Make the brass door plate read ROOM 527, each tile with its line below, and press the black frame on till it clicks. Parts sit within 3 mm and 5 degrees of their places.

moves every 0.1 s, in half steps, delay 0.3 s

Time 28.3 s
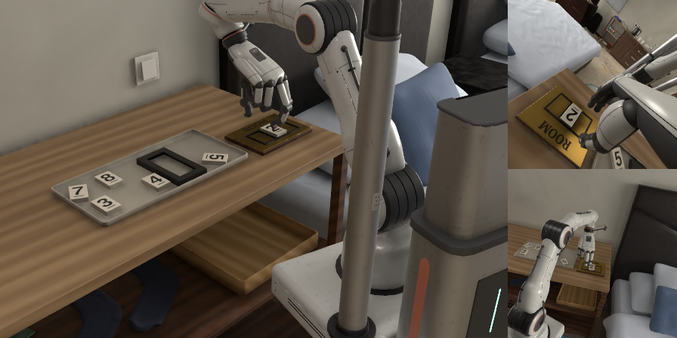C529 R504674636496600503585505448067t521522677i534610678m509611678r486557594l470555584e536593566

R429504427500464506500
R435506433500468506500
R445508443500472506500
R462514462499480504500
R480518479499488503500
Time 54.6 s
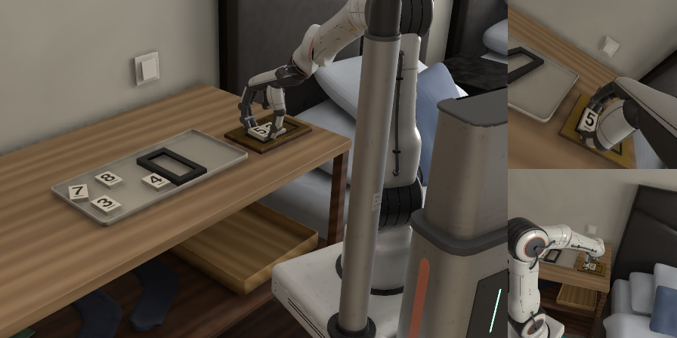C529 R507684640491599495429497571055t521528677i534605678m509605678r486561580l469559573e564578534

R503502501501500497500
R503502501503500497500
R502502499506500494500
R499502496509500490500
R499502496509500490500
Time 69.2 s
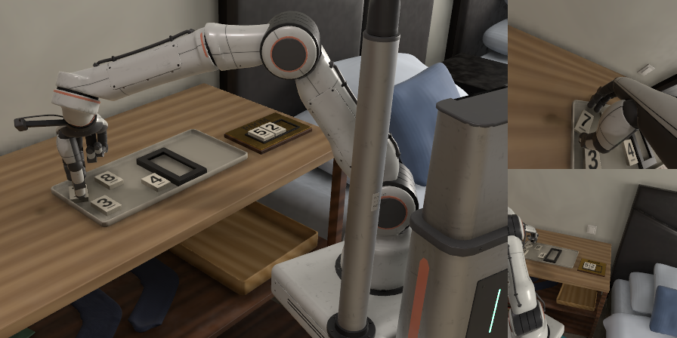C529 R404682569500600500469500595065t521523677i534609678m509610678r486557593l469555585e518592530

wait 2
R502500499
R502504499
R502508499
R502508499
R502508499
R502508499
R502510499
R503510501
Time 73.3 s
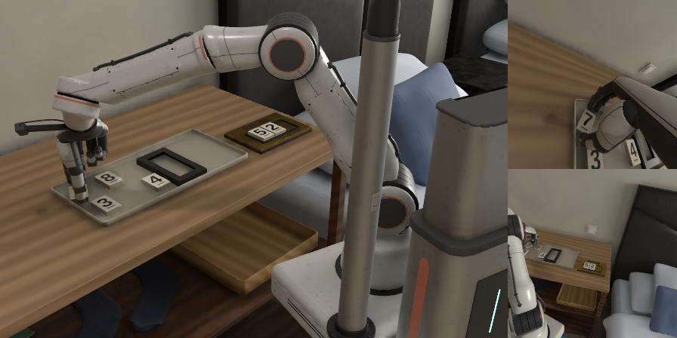C529 R404685569500600500469500595065t521523677i534610678m509610678r486557593l469555585e517592530

R502498499
hold
R502498499
hold
hold
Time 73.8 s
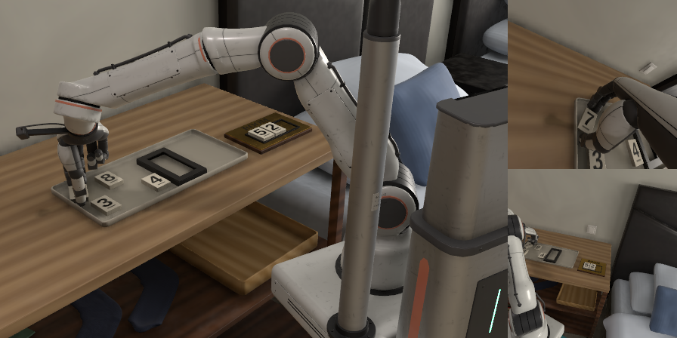C529 R404687569500600500469500595065t521523677i534610678m509610678r486557593l469555585e517592530

hold
R504490501i499499500
R504482501
R502478499
R500482500
R500488500i501500500
R502490499
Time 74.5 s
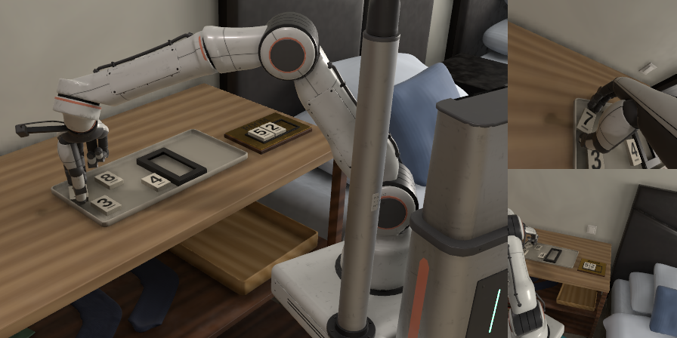C529 R404685569500600500469500595065t521523677i533609678m509610678r486557593l469555585e518592530

hold
hold
hold
hold
hold
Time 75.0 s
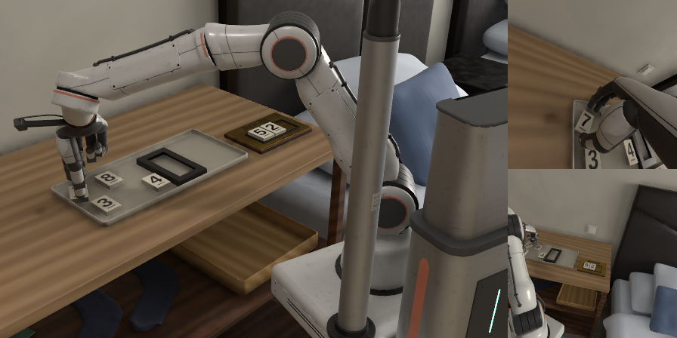C529 R404682569500600500469500595065t521523677i534609678m509610678r486557593l469555585e518592530

R503498501
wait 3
R502500499
R502504499
R502508499
R502508499
R503508501
R504508501
R504510499
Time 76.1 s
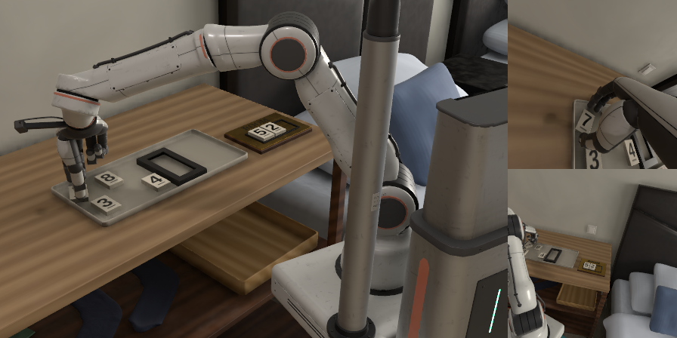C529 R404684569500600500469500595065t521523677i534609678m509610678r486557593l469555585e518592530

R502510499
R502510499
R503508501
R502498499i500501500
hold
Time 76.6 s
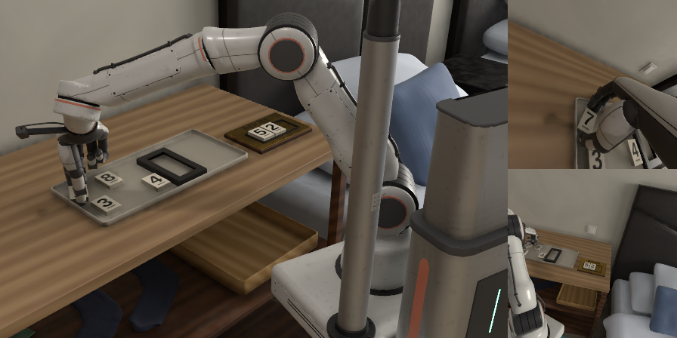C529 R404687569500600500469500595065t521523677i534609678m509610678r486557593l469555585e517592530

hold
hold
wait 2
R504490501
R504482501
R502478499
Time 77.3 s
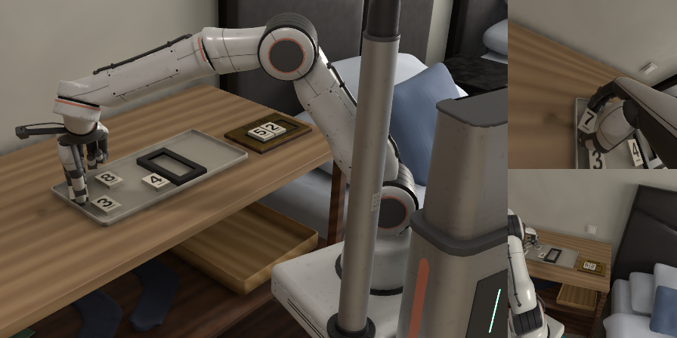C529 R404687569500600500469500595065t521523677i534609678m509610678r486557593l469555585e517593530

R500482500
R500488500
R502492499
R502494499
hold
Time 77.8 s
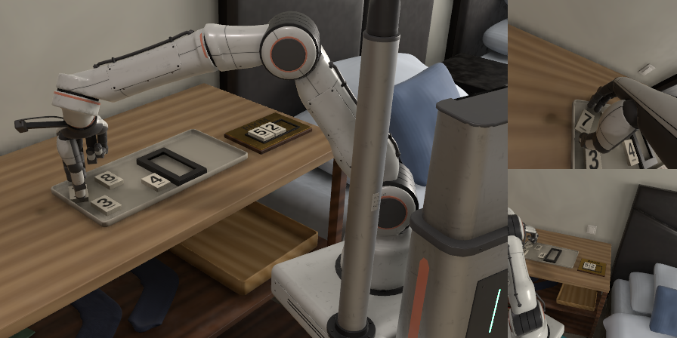C529 R404683569500600500469500595065t521523677i534609678m509610678r486557593l469555585e518592530

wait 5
R502500499
R502504499
R504508499
R504508499
R502508499
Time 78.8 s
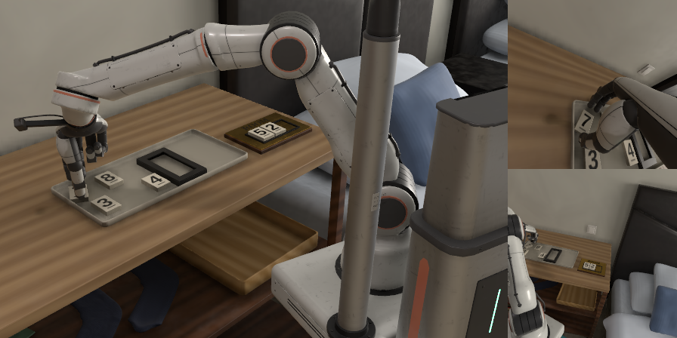C529 R404683569500600500469500595065t521523677i534609678m509610678r486557593l469555585e518592530

R503508501
R503510501
R502508499
R502508499
R502508499
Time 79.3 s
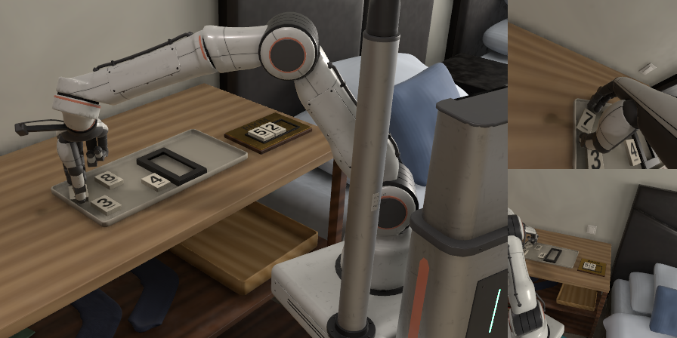C529 R404686569500600500469500595065t521523677i534609678m509610678r486557593l469555585e517592530

R504508501
R502498499
hold
R502498499
hold
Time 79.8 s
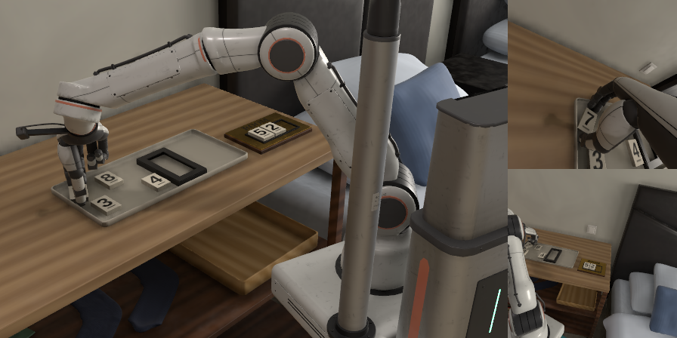C529 R404687569500600500469500595065t521523677i534609678m509610678r486557593l469555585e517592530

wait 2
R503490501
R503482501
R502478499
R502484499
R502488499
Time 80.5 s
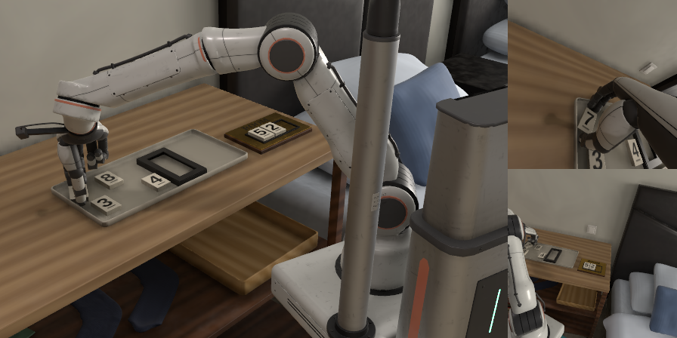C529 R404686569500600500469500595065t521523677i534609678m509610678r486557593l469555585e517592530

R502490499
R502492499
hold
hold
hold
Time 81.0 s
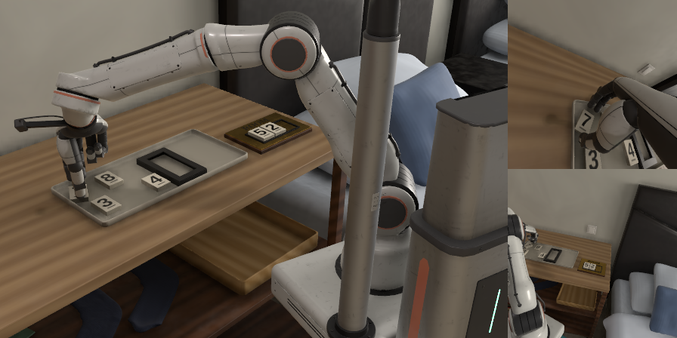C529 R404683569500600500469500595065t521523677i534609678m509610678r486557593l469555585e518592530

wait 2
R502500499
R502504499
R502508499
R503508501
R503508501
R504508499
R504508499
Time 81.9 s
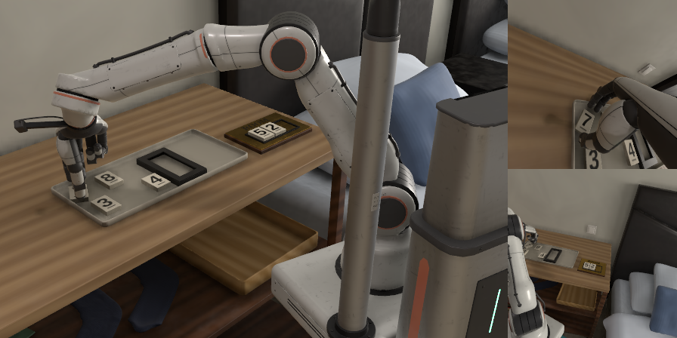C529 R404684569500600500469500595065t521523677i534609678m509610678r486557593l469555585e518592530

R502508499
R503508501
R502508499
R502506499
R502498499
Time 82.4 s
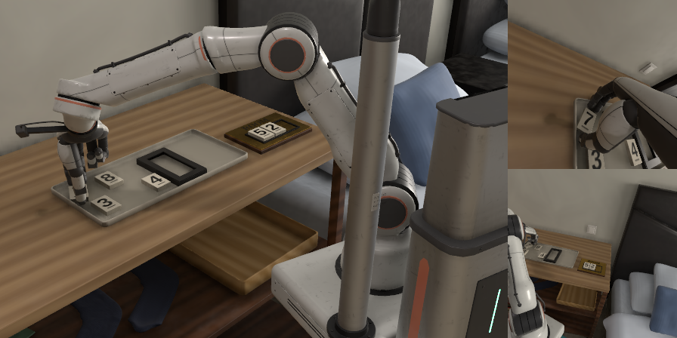C529 R404687569500600500469500595065t521523677i534609678m509610678r486557593l469555585e517592530

hold
hold
hold
hold
hold
R504502501
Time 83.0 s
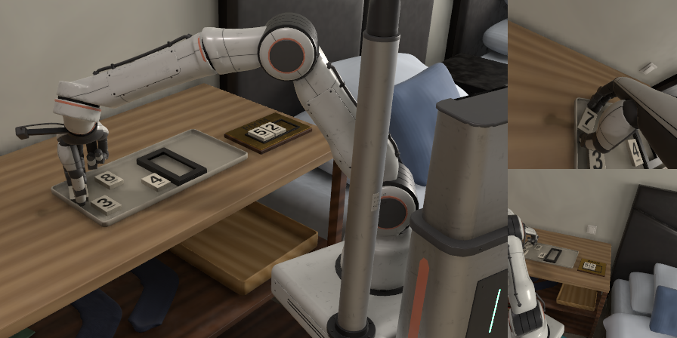C529 R404687569500600500469500595065t521523677i534609678m509610678r486557593l469555585e517593530

R504506499t500503500i500497500m500498500
Rt500509500i500492500m500492500
Rt500502500i499499500m500499500
Rt500505499i499496500m500499500r500500498l501501498
Rt500508498i499496499m499497499r500500496l501501496
Rt500509498i500495499r500500496
R504502499t500508499i500493499m500495499r500500496l501501496
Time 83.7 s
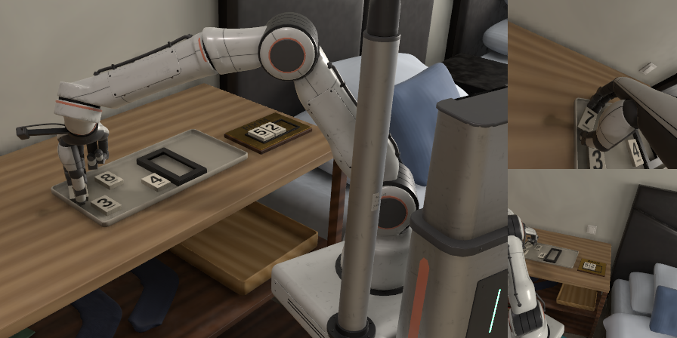C529 R404687569500600500469499595059t522527677i534607678m509607678r486557593l469555585e517592530

R504488499r500500496l501501496
R505468502r500501496
R520446514500498500500t501509499i499495500r500501496l500501497
R539442529500496500500r499501496l500501497
R564460546498492501500
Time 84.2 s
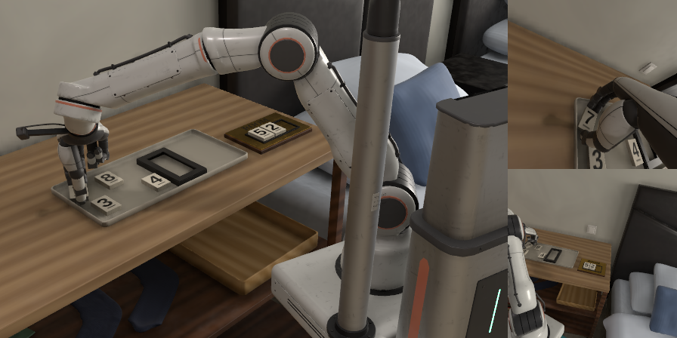C529 R404686569500600500469500595056t521528676i534605678m509605678r486557587l470557578e518592530

R581482559498490501500r499501497l500501497
R590496566500490500500
R590498565500490500500
R591498564500490500500r500502498l500500499
R590496565500490500500
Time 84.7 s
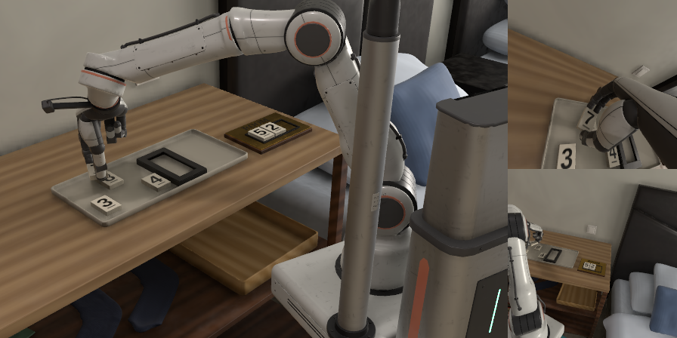C529 R419676580500600500463500593055t521529676i534605678m509605678r486559581l469559574e535583532

R590496566502492499500
R590496566502492499500
R590498565502490499500
R590498565500490500500
R588498565500490500500
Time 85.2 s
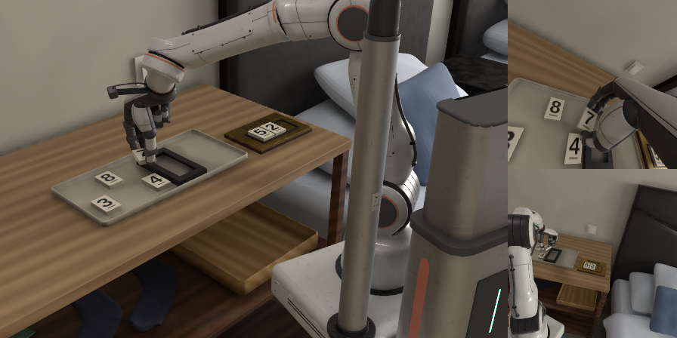C529 R443677598500600500454500589055t521529676i534605678m509605678r486560579l469559572e553579531

R588496567502490499500
R588496567502492499500
R590498566502492499500
R590500566502490499500
R590498566502490499500
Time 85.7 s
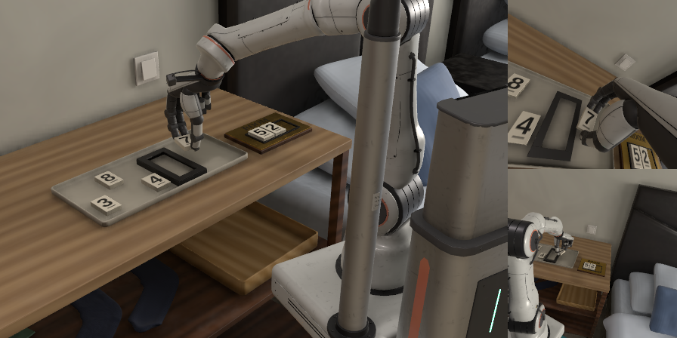C529 R466677616500600499445500584055t521529676i534605678m509605678r486560579l469559572e563577528

R590498566502490499500
R590498565502490499500
R590500565502490499500
R590500565501490497500
R590500565501490497500
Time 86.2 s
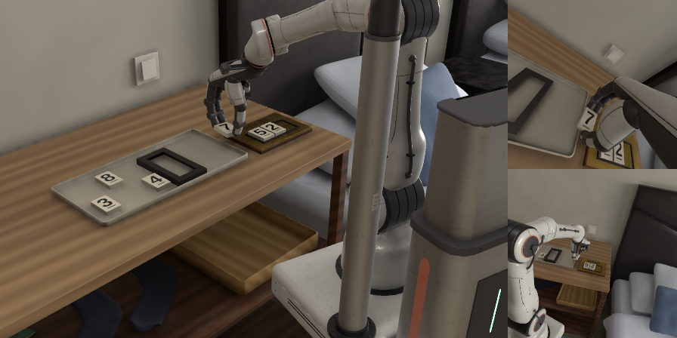C529 R490677634499600499438500578055t521529676i534605678m509605678r486560579l469559572e564577529

R585498564502490499500
R579502558502490499500
R567506547501492497500
R547510533
R528512520500498500500
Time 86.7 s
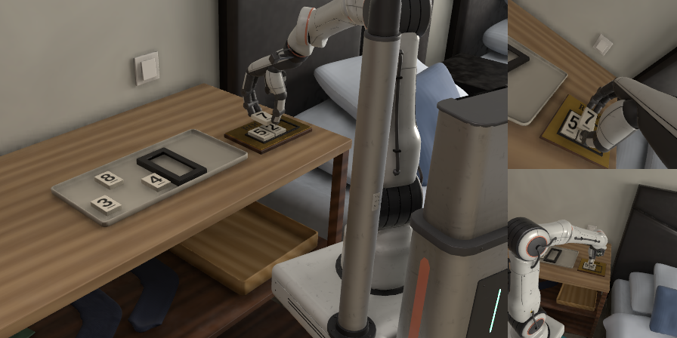C529 R511677650499600500431500572055t521529676i534605678m509605678r486560579l469559572e564578536

R513514508
R504514501501500497500
hold
R499502498
hold
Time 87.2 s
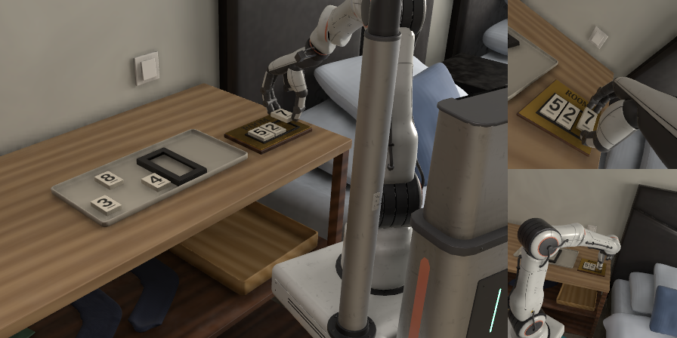C529 R523680658499600499428500569055t521529676i534605678m509605678r486560579l469559572e564580544

hold
hold
hold
R499498498
hold
R499498498
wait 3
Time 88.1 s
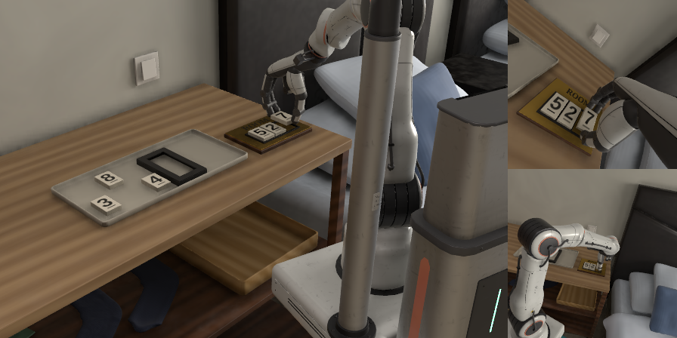C529 R522681658500600500428500569055t521529676i534605678m509605678r486560579l469559572e564579544

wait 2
R502500493512500498500
R502504489522500497500
R504504486520500497500
R504504492514500497500
R501506497
R499508498502500499500
R501506497
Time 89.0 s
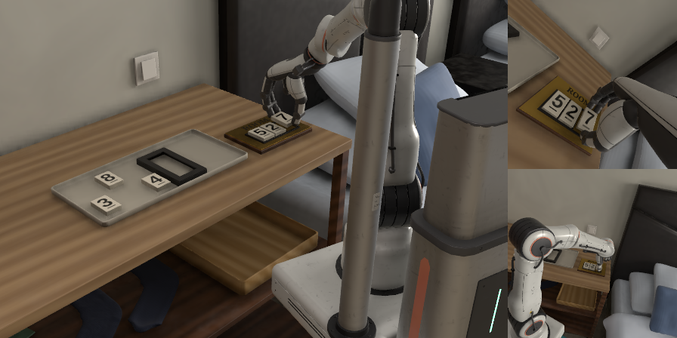C529 R523682657502599512428493569055t521529676i534605678m509605678r486560579l469559572e565578537

R502502495
R505500496
R503498497499500498500
R499500498496500495500
R498500501494500494500
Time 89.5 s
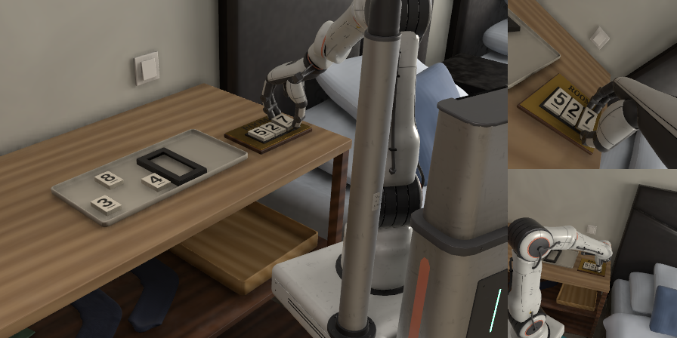C529 R523683657503599514428492569055t521529676i534605678m509605678r486560579l469559572e565578537

R498502501492500494500
R498500501494502494500
R497500499
hold
R499498498499500503500
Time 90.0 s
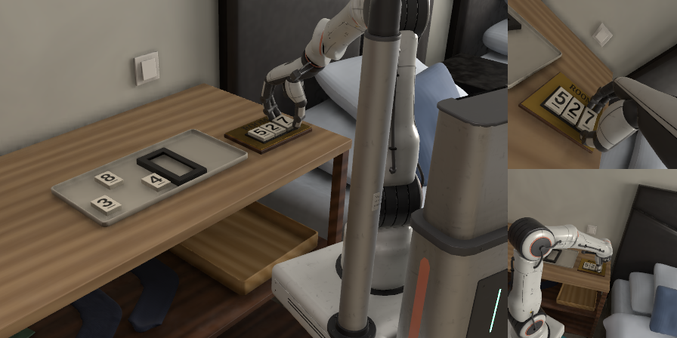C529 R523684656506599510428498569055t521529676i534606678m509605678r486560579l469559572e564578539

R499498498498500505500
R500498500494500506500
R503500501491500510500
R505502502491500510500
R503500503492500509500t501507499i500496499m499497499
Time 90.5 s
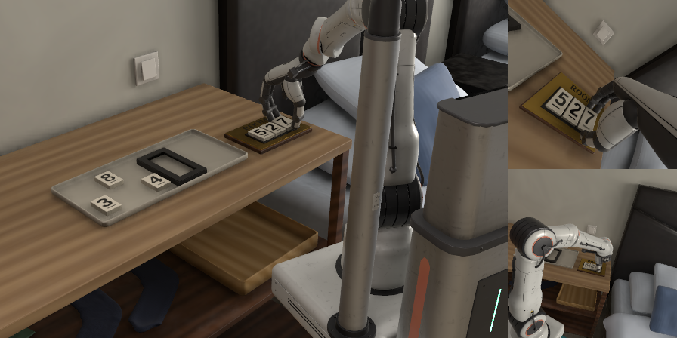C529 R522684656506600507428500570055t521529676i534606678m509605678r486560579l469559572e564579540

Rt500502500i500499500m500499500
Rt500499500i500501500m500501500
R501500497t500499500i500501500m500502500
Rt500498500i500502500m500502500
Rt500498500i500503500m500503500
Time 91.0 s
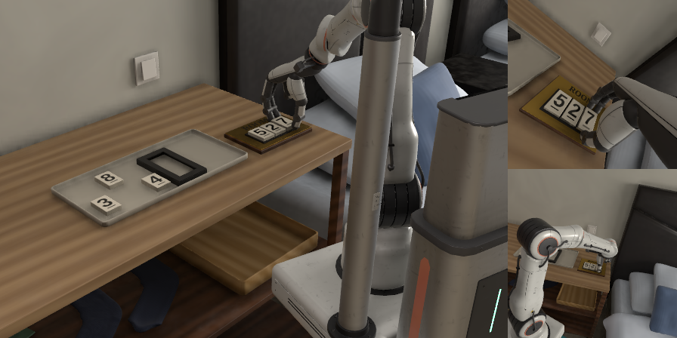C529 R523684657500600501428499570056t521528677i534606678m509605678r486560579l469559572e564579544

Rt500496500i500504500m500503500r500499502l500499502
Ri500502500r500496505l500499504
Rr500498508l501498504
Rt501499500l502498507
Rr500500503l501499505
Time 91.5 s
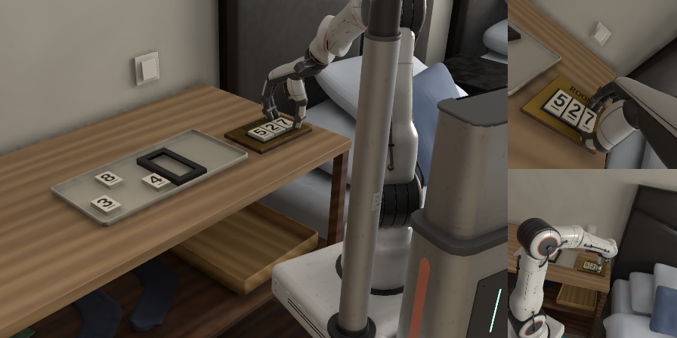C529 R523684656500600501428499570064t521524677i534610678m509610678r486559581l468558574e564579544

Rr500500503l500500504
Rr500501504l500500502
Rr500500503l501500502
Rr500500503l501500502
R500496500
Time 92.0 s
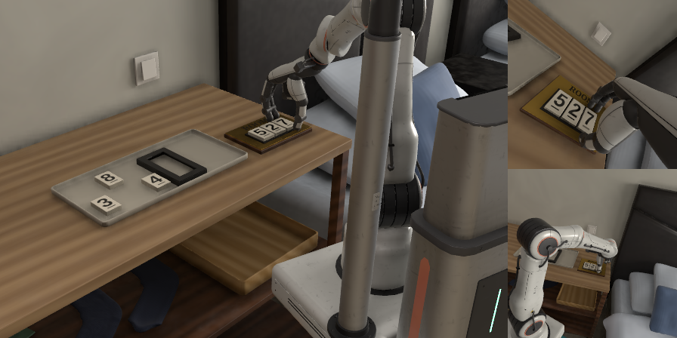C529 R523684656500600501428499570066t521523677i534610678m509610678r486557588l469556581e564579544

R500482500r500499502l500499501
R499464496t500497500i500503500m500503500
R485448486500510500500t500492500i500508500m500508500
R468444475500520500500t500487500i500513500m500513500
R457464468499524498500t500489500i500511500m500511500
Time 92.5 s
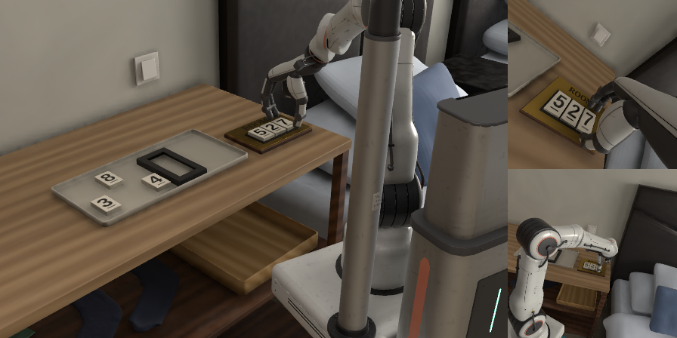C529 R523681656500600501428499570067t521522677i534611678m509611678r486557594l469555584e564579542

R454488465499526498500t500493500
R454502463498528501500
R454500463500528500500
R454500463500528500500
R452502464500528500500
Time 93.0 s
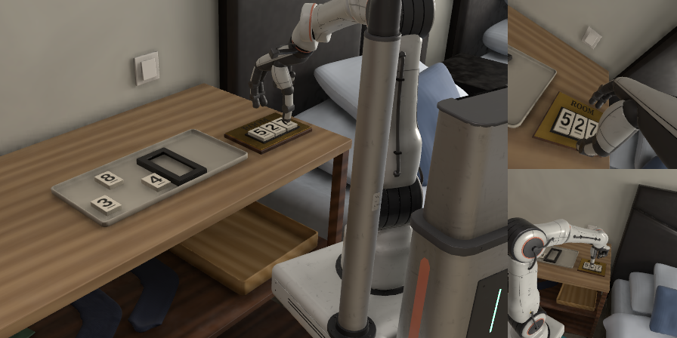C529 R513674649501600500444500583094t521509677i534624678m509624678r486557594l469555584e564578532

R452502466498528501500
R454502463498528501500
R451502462500530500500
R445502457500534500500
R440502455497536499500
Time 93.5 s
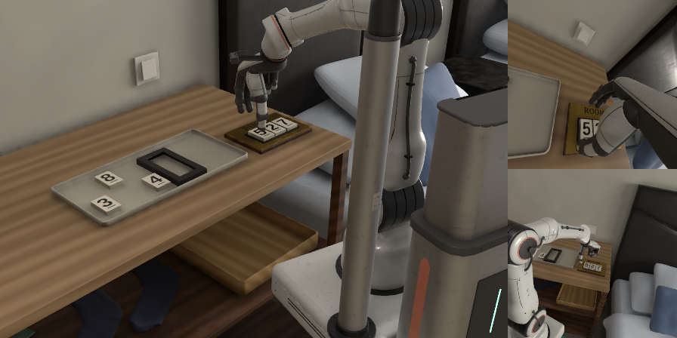C529 R499674639500600500470500596095t521508677i534624678m509625678r486557594l469555584e566577526

R429504448497542499500
R418506439499550498500
R409506432499556498500
R407506430497556499500
R407506430497556499500
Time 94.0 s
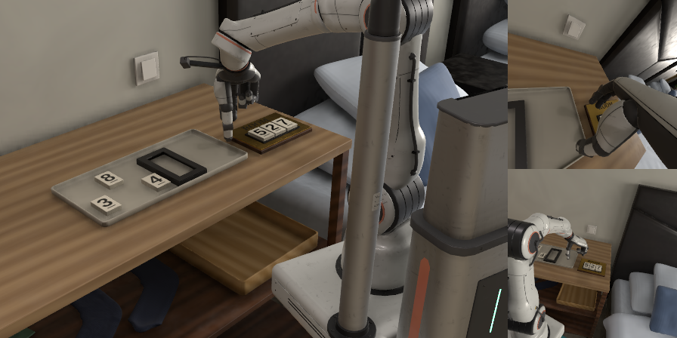C529 R484675627500600500504500600095t521508677i534624678m509625678r486557594l469555584e562577529

R409506432497556499500
R420510439496550499500
R435514450496540499500
R457518466496526501500
R476522481496514501500
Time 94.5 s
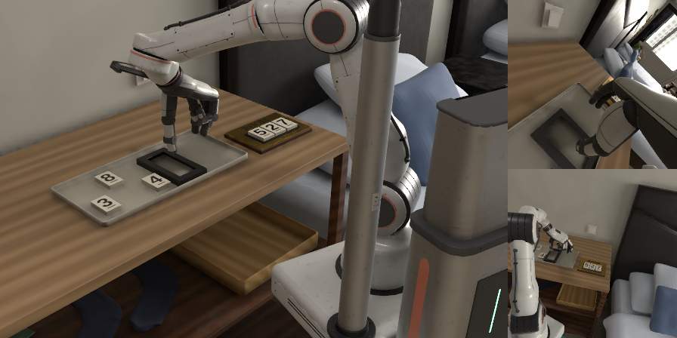C529 R457676608501600502557498582095t521508677i534625678m509625678r486557594l469555584e533585539

R494520494496506501500
R499516498
R504510499
hold
hold
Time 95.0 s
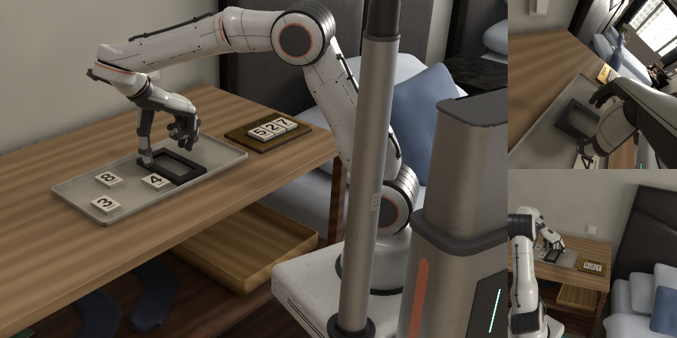C529 R450681603501600501568499573095t521508677i534625678m509625678r486557594l469555584e524590540

hold
hold
R503498501
hold
hold
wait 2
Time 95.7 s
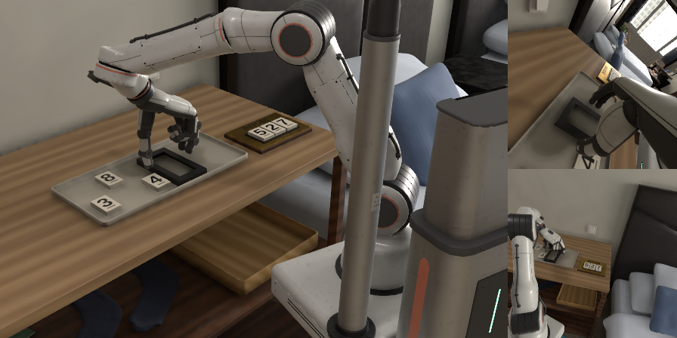C529 R450682603500600500568500574095t521508677i534625678m509625678r486557594l469555584e524590541

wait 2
R504500501
R506504500
R506508500
R504508501
R502510499
R502510499
R502510499
